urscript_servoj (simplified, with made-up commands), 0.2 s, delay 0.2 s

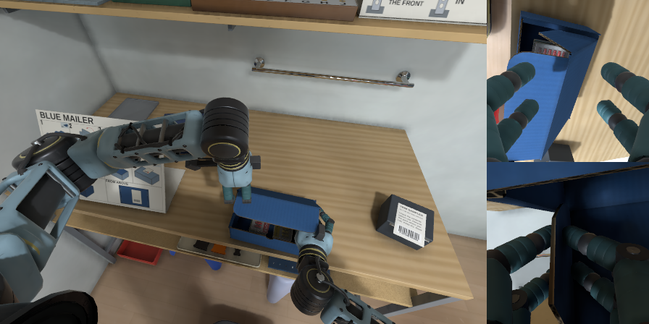R joints 8 33 -65 117 -48 -73 1, 453 -104 947, 94 -7 -34, 12 99 11, 0, tips 19 -13 130, 19 2 128, -19 9 130, -19 -5 130. L joints 67 38 -66 127 63 -105 -88, 414 97 1084, 28 -1 -96, 93 23 27, 53, tips 19 35 131, 19 -34 131, -19 -35 131, -19 35 131. Torso joints 800. Base. Camera 128 19 1497, 64 15 -75, 24 -97 0
right: servoj([0.1470, 0.5781, -1.1296, 2.0423, -0.8431, -1.2711, 0.0146])
right: rq_move(255)
right: set_thumb([0.019, -0.013, 0.130])
right: set_index([0.019, 0.002, 0.128])
right: set_middle([-0.019, 0.009, 0.130])
right: set_ring([-0.019, -0.005, 0.130])
left: servoj([1.1685, 0.6623, -1.1558, 2.2081, 1.1071, -1.8274, -1.5400])
left: rq_move(134)
left: set_thumb([0.019, 0.035, 0.131])
left: set_index([0.019, -0.034, 0.131])
left: set_middle([-0.019, -0.035, 0.131])
left: set_ring([-0.019, 0.035, 0.131])
set_torso([0.800])
set_base([0.000, 0.000, 0.0000])

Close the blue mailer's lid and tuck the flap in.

right: servoj([0.1504, 0.5767, -1.1296, 2.0422, -0.8301, -1.2740, -0.0023])
right: set_thumb([0.019, -0.009, 0.129])
right: set_index([0.019, -0.009, 0.121])
right: set_middle([-0.019, 0.004, 0.128])
right: set_ring([-0.019, 0.009, 0.122])
left: servoj([1.3523, 0.3429, -1.3850, 1.9350, 1.1961, -1.7368, -1.6174])
left: set_index([0.019, -0.035, 0.131])
set_torso([0.798])
set_base([0.000, 0.000, 0.0002])
